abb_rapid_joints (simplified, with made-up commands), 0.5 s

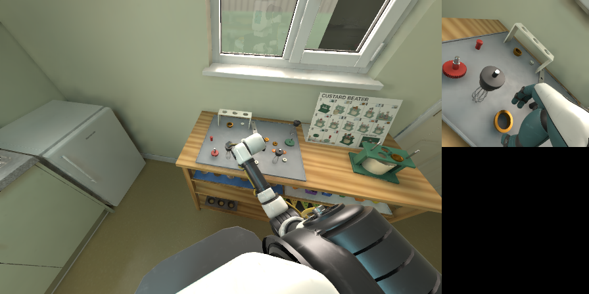R joints 7 17 102 0 -77 29, 471 -364 914, -1 0 -100, 90 -45 -1, 57, tips 15 11 124, 24 83 125, 7 83 125, -10 40 66, -22 39 60. Torso joints 441. Base. Head -25 48. Camera 63 -38 1542, 61 -28 -74, -42 -91 0
MoveAbsJ [6.9,17.3,102.5,-0.1,-76.6,29.4], v10, fine, tool0;
g_MoveTo 57.4;
Set_thumb [15.1,10.6,124.2];
Set_index [24.0,82.9,124.8];
Set_middle [6.7,83.1,125.0];
Set_ring [-10.3,39.8,66.1];
Set_little [-21.7,38.8,59.9];
Set_torso [440.7];
Set_base [0.0,0.0,0.0];
Set_head [-25.1,47.9];

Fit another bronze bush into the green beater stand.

MoveAbsJ [6.3,16.2,99.5,-1.3,-73.0,29.4], v30, fine, tool0;
g_MoveTo 57.8;
Set_thumb [15.2,10.3,124.2];
Set_index [23.9,83.1,124.8];
Set_middle [6.6,83.3,125.1];
Set_ring [-10.3,39.8,66.0];
Set_little [-21.4,38.7,59.9];
Set_base [0.0,-0.1,0.0];
